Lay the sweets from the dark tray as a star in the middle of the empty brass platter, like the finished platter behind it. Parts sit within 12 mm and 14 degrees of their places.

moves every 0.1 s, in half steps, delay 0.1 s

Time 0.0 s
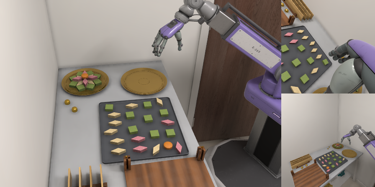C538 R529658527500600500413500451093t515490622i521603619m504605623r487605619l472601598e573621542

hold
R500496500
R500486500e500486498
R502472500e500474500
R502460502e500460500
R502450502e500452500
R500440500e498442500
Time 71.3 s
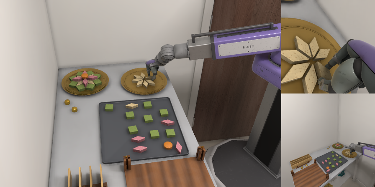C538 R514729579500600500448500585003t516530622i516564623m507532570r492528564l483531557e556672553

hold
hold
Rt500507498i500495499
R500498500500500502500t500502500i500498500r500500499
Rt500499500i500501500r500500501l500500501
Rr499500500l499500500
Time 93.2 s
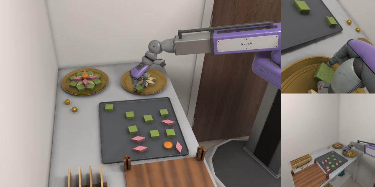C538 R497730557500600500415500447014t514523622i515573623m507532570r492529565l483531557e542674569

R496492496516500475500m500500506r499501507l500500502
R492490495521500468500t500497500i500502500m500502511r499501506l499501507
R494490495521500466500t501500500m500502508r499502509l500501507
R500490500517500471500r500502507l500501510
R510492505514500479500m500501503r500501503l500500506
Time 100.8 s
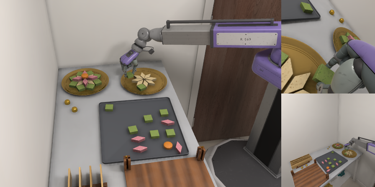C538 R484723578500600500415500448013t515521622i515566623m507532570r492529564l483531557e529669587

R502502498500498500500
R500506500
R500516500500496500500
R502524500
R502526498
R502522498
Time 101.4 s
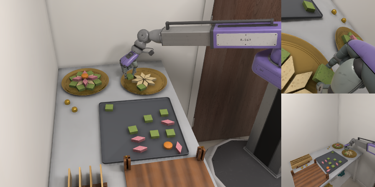C538 R484727578500600500416500446013t515521622i515566623m507532570r492529564l483531557e528673588

R500514498
hold
hold
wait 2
Rt501508499i501493499
R502498500498500500500t500503500i500498500r500500499
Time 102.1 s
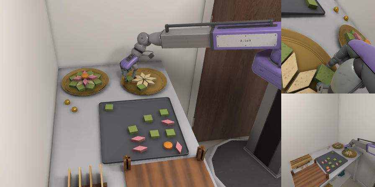C538 R483730578500600500416500446014t515521622i515566623m507532570r492529564l483531557e528674588

Rt500499500i500501500r500499500
Rr499500500
Rt500499500r500501500
R500498500502500498500t500499500i500501500r500501500
R498494498509500487500t500497500i500503500r500500499
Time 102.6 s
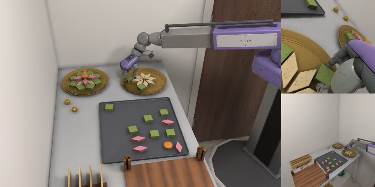C538 R484730578500600499416500446016t515519622i515568623m507533570r492529565l483531557e528674588

R496490496516500475500
R493488493521500468500m500500501r500499500
R494490495523500466500t500501500i500504500m500502505r499501506l500500502
R502492500519500472500t500502500m499502507r499501507l500500509
R509492507514500479500t500503500i500503500m499500509r499501505l500500506
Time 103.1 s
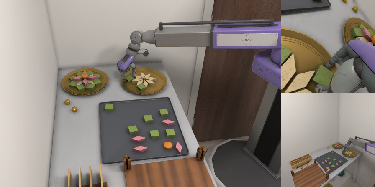C538 R483728578522596514419526448021t515517622i515573623m507533573r492529568l483531558e516668581

R517494510507500489500i500502500m499502509r500501507l500500505
R521496510m500502505l500500505
R519498510m500502504r500501503
R511498507m500501503r500501502l499502505
hold
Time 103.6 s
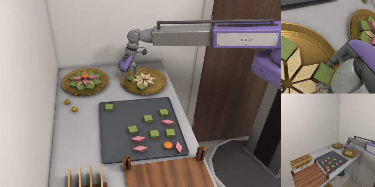C538 R487727580529594518421534449021t515519622i515576623m506536583r492531576l483530567e517667581

Rm500500502l500501502
R502498500
Rm500500501l500500501
Rm500501501
R500492498t500498500i500502500
R498482498r499500500
R497470486
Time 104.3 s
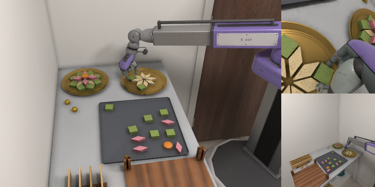C538 R487727580529594518421534449023t515519622i515577623m506536586r492531578l482532570e516666581

R499464468500502502500
R503466444497506506500
R507478420495508508500
R509488402495508510500
R510494388495508510500
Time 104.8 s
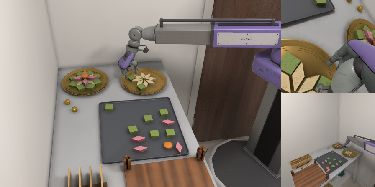C538 R487720570527595516418531451024t515518622i515578623m506537586r491531578l481532570e519661573

R511496386493510511500
R511498385493510511500
R511498385493510511500
R511498386495510512500
R511498386495512512500
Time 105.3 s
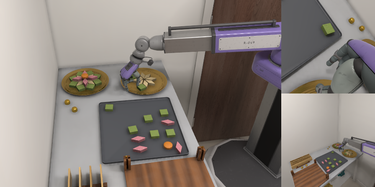C538 R489720542519598510412522457024t515518622i515578623m506537586r491531578l481532570e527661550

R511498386495510512500
R511498386493510511500
R511498385493510511500
R511498386495510512500
R509500386495510512500
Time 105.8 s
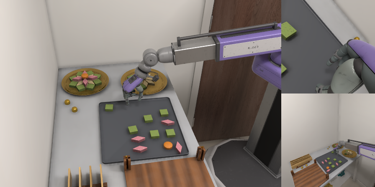C538 R491720511510599504407510465024t515518622i515578623m506537586r491531578l481532570e537663522

R510502392495510512500
R509504402495508510500
R507504420497506510500
R506504440497504508500
R505504464
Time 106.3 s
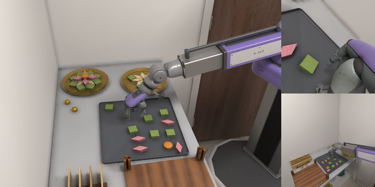C538 R493721488502600501404502471024t515518622i515578623m506537586r491531578l481532570e541666505

R503502484
R500500498500502500500
R500498502
hold
R500500500
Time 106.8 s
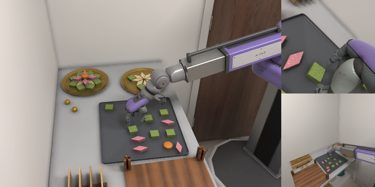C538 R493721483500600500404500473024t515518622i515578623m506537586r491531578l481532570e542667501

R493512491
R486526483
R487532485
R495530493
R500524500
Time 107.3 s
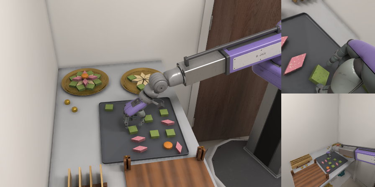C538 R491727480500600500404500473024t515518622i515578623m506537586r491531578l481532570e540672498

R502520502
hold
hold
hold
hold
hold
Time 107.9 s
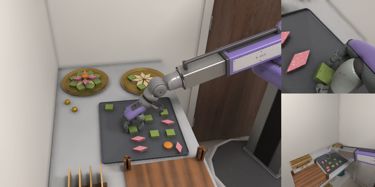C538 R491730480500600500404500473024t515518622i515578623m506537586r491531578l481532570e540674498

Rt500504500i500497500
R502498502498500500500t500507500i500493500
Rt500510500i500490500
Rt500503500i500497500
Rt501506498i501493499m500499497r500499497l501500498
R500498500t501509498i501491499m500498496r501499496l502499496
R500492500m500498496r501499496
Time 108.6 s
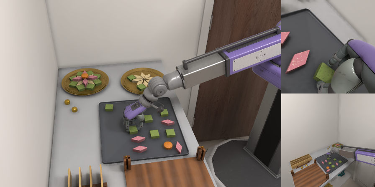C538 R491730480500600500404500473015t515524622i515571623m506536585r491531577l481532569e540674499

R500484502t501511498i501490499m500498496r500499496l502500496
R501468508m500498496r500499496l502500496
R500456518500502500500t500510498m500499496r500499496
R500456544500506500500m500499496r500499496l501500496
R497464572500512500500i501490498m500499496r500499496l501499496
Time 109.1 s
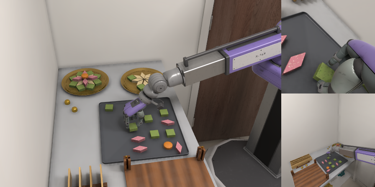C538 R491724482500600500403500474012t515525622i515571623m507534579r492529571l484531563e540668501

R495476596500516500500m500499496r500499496
R494486606500518500500m500499496r500499496l500500497
R494494610502518500500m500499496r500500496
R496496612502518500500
R496498612502518500500t501510497m500500497r500500497
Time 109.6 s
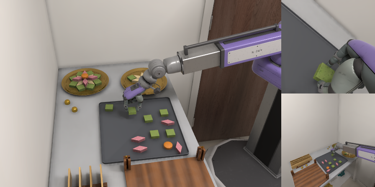C538 R489720506500600500401500487011t515525622i516570623m507532573r492528566l483531557e541665520

R496498612500518500500
R494500610500520500500
R494498610502520500500
R494498610502518500500
R494498610502518500500
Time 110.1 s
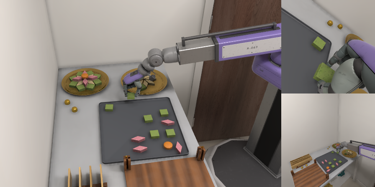C538 R488720531500600499400500502011t515525622i515571623m507532571r492528565l483531557e540665535

R494502610502518500500
R496506608502518500500
R497510600500516500500
R496512586500514500500
R496512566502512500500
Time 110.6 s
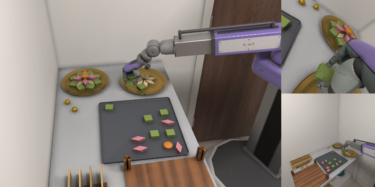C538 R486721560500600499402501518011t515525622i515571623m507532571r492528565l483531557e538667557

R498510546502510500500
R500506524
hold
hold
hold
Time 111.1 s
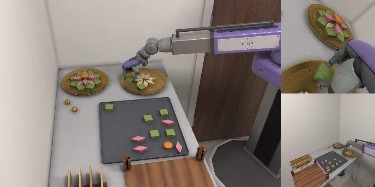C538 R485723568500600500403500523011t515525622i515571623m507532571r492528565l483531557e537668561

hold
hold
hold
R502498498
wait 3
R500504500
R500510500500498500500
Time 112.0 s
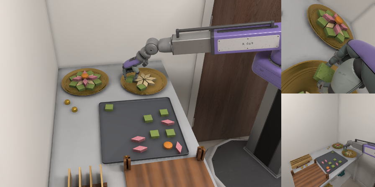C538 R485723568500600500403500523011t515525622i515571623m507532571r492528565l483531557e537668561

R500520500
R502524500
R502524500
R502520500
hold
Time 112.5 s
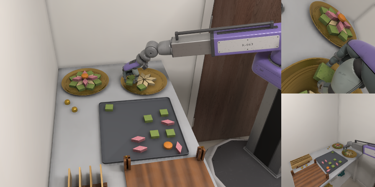C538 R485729568500600500402500522011t515525622i515571623m507532571r492528565l483531557e537673561

hold
R502498500t502510498m500500499r500501498
hold
hold
Rt500505499i500495500r500500499
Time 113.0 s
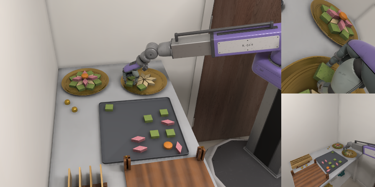C538 R485730568500600500403500522011t516525622i515570623m507532570r492529564l483531557e537674561

Rt499500500i500501500m500500501r500499500
Rt499499500
hold
Rt500499500i500500499
R500498500498500498500t500499500i500501500
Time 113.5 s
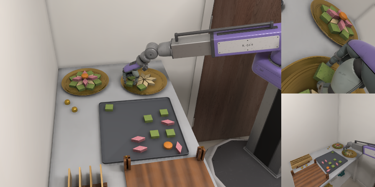C538 R485730568500600500403500522014t515523622i515573623m507532571r493528565l483531557e537674561

R498494500495500486500t500498499i500502500
R494490501495500471500
R492490503491500463500t500497500m500500503r499500502l500500502
R494492501492500461500m500502508r499500503l500500505
R502492500493500467500m500502509r499502507l499501509
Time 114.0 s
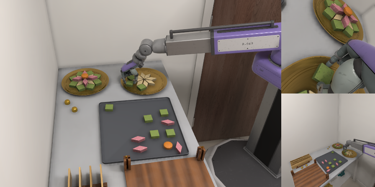C538 R485728568519598495404520522018t515520622i515575623m507532572r492528566l483531558e525669564

R510492497494500475500m500500508l500501507
R518494496m499502508r500501504l500501504
R520496496498500496500r500501503l500501502
R518498496m500501503r500501503l500501502
R512498497m500501502r500501503l500501502
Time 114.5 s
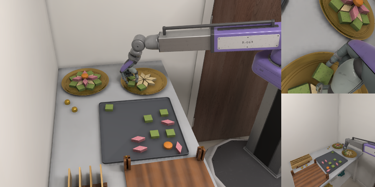C538 R488727567533594492408534521020t515519622i515575623m506535584r492530573l482531565e522667565

R506498499m500501501l500500504
hold
R502498500
Ri499500500r499500501
Rm500500501l500501501
R500492500t500498500i499502500r500501501
R496480502i500502500
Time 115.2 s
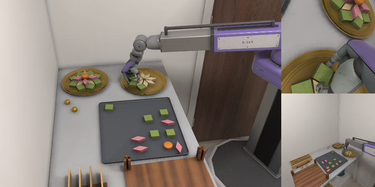C538 R489727567533594492408534521021t515519622i515575623m506536586r491531577l482532570e524667564

R491470491502498502500m500501500l501500501
R484464472502496504500
R475468447503494510500
R463478424502492516500
R456488408502488520500
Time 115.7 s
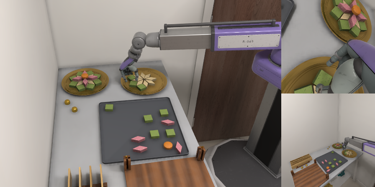C538 R485721560529596495406529519024t515517622i515577623m506537586r492532578l482532570e522661556

R453494397502486520500
R452496395502486522500
R450500393502486524500
R453502399502488522500
R457504406500488520500
